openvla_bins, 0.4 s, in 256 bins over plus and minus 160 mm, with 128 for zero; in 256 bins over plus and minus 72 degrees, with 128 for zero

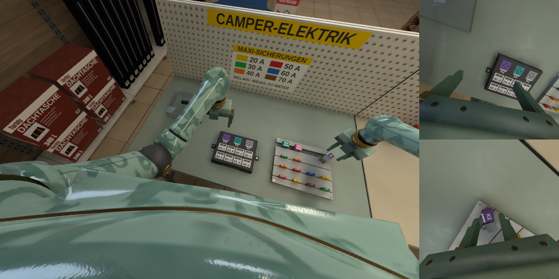R 553 62 664, -1 47 88, 48 78 -40, 42. L 21 -73 631, 0 47 88, 99 15 -8, 110. Base. Camera 685, 0 -47 -88

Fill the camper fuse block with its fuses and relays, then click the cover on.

128 131 132 128 128 127 97 128 128 128 128 128 128 255 128 128 128
